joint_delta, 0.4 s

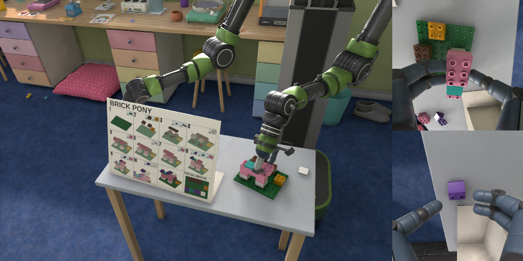R joints 47 24 62 -31 -57 -127, 443 -674 47, 0 0 -100, -2 100 0, 43, tips 0 -31 129, 12 29 131, -12 30 131. L joints -39 19 76 -15 -59 -157, 540 -117 95, -1 2 -100, 95 -32 -1, 27, tips 0 22 129, 12 -21 130, -12 -22 130. Torso joints 643. Base. Camera 1244 -96 848, -72 -26 -65, -30 95 -5

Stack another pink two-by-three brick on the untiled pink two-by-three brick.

R500500500500500500499t500500500i500499500m500500500 L505494496514520495485t500494497i500506497m500505498 B500500500
